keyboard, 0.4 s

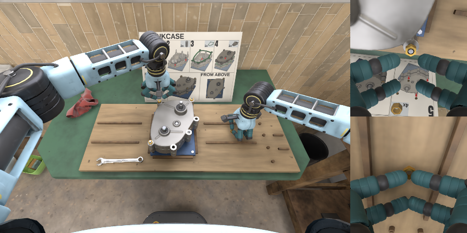R 252 584 329, 0 100 0, -15 0 99, 3, tips 19 -9 109, 19 10 109, -19 6 108, -19 -6 108. L -62 480 432, -1 100 8, -99 0 -12, 18, tips 19 17 109, 19 -17 109, -19 -17 109, -19 17 109. Base. Head 0 55. Camera 605, 0 82 57, 100 0 0

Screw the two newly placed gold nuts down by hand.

R> a2 r74 q1 x3 L> x1
